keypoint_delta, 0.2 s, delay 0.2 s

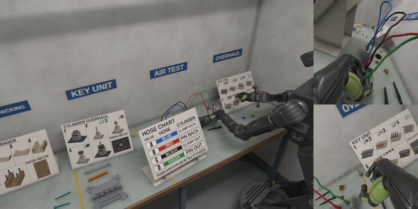R 576 851 1408, -85 50 17, 21 2 98, 12, tips 17 28 107, 17 66 108, 6 44 74, -10 40 66, -21 39 60. L 236 981 1319, -75 43 50, 58 7 82, 0, tips 19 -34 108, 19 -57 106, 6 -30 89, -10 -43 55, -22 -42 51. Base. Camera 1055, -2 52 85, 100 5 0

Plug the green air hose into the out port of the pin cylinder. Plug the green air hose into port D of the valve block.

R500500500502500504500500495t500500500i500500500m500500500r500500500l500500500 L497505501t500491495i502508495m500500500r500500500l500500500 B500500500
